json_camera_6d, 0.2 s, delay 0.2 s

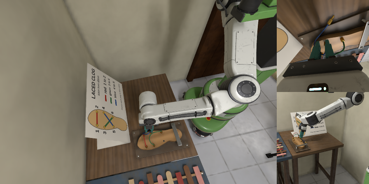R 57 204 717, 7 72 69, 100 -5 -5, 18. Base. Camera 790, -7 -53 -85
{"arm": {"position": [0.057, 0.204, 0.717], "rotation": [0.000, -0.692, 0.722, 0.997, -0.054, -0.051], "gripper": 0.018}, "base": [0.000, 0.000, 0.000]}

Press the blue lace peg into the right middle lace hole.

{"arm": {"position": [0.057, 0.212, 0.729], "rotation": [0.001, -0.694, 0.720, 0.997, -0.051, -0.050], "gripper": 0.018}, "base": [0.000, 0.000, 0.000]}
